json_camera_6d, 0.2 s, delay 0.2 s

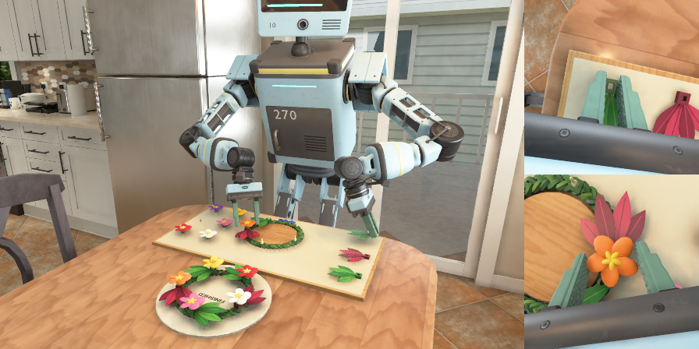R -47 150 1145, 10 98 -18, -98 7 -20, 52. L 333 171 1081, 39 92 9, -44 27 -85, 14. Base. Camera 1264, -1 -96 -29
{"right": {"position": [-0.047, 0.150, 1.145], "rotation": [0.179, -0.196, -0.964, -0.978, 0.069, -0.196], "gripper": 0.052}, "left": {"position": [0.333, 0.171, 1.081], "rotation": [0.806, -0.296, -0.513, -0.443, 0.273, -0.854], "gripper": 0.014}, "base": [0.000, 0.000, 0.000]}

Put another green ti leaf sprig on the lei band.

{"right": {"position": [-0.047, 0.150, 1.144], "rotation": [0.179, -0.189, -0.966, -0.978, 0.071, -0.195], "gripper": 0.067}, "left": {"position": [0.278, 0.125, 1.095], "rotation": [0.735, -0.260, -0.626, -0.574, 0.254, -0.779], "gripper": 0.012}, "base": [0.000, 0.000, 0.000]}
